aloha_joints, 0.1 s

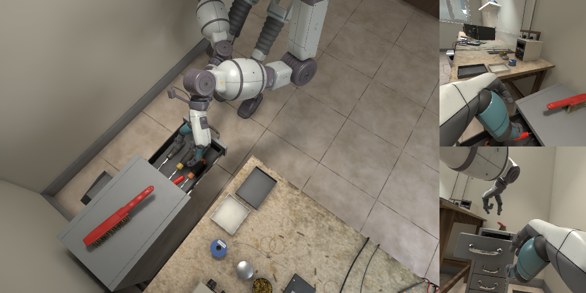R joints 11 20 -51 103 83 45 -54, 431 69 56, 68 36 -64, 72 -19 67, 31, tips 21 32 153, 30 84 155, 6 84 155. L joints 35 15 -21 116 -26 -87 107, 703 215 222, 59 -16 -79, -26 -97 1, 35, tips 21 -20 153, 22 -96 155, 9 -54 93. Torso joints 408. Camera 903 507 1146, -30 -21 -93, -62 78 2
[0.603, 0.270, -0.359, 2.030, -0.451, -1.519, 1.867, 0.29, 0.021, -0.020, 0.153, 0.022, -0.096, 0.155, 0.009, -0.054, 0.093, 0.198, 0.355, -0.897, 1.805, 1.447, 0.782, -0.946, 0.26, 0.021, 0.032, 0.153, 0.030, 0.084, 0.155, 0.006, 0.084, 0.155, 0.408]

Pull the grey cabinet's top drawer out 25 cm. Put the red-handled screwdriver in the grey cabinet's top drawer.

done
